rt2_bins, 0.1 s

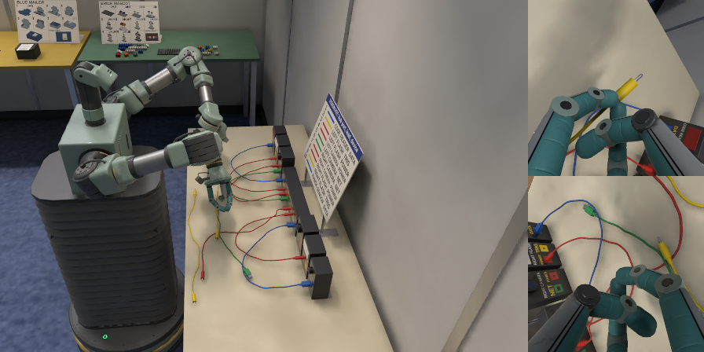R 451 -185 122, 20 -64 -74, -24 70 -67, 13, tips 0 28 100, 7 5 144, -6 6 146. L 452 282 124, 16 65 -74, 19 72 67, 13, tips 0 -28 103, 7 -2 144, -7 -1 144. Base. Camera 399 -1321 1127, 13 79 -60, 99 -13 4

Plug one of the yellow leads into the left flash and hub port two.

0 124 133 119 131 129 117 236 128 128 129 128 128 128 128 128 128 128 128 127 128 128 128 255 128 128 128 128 128 128 128 128 128 128 128 128
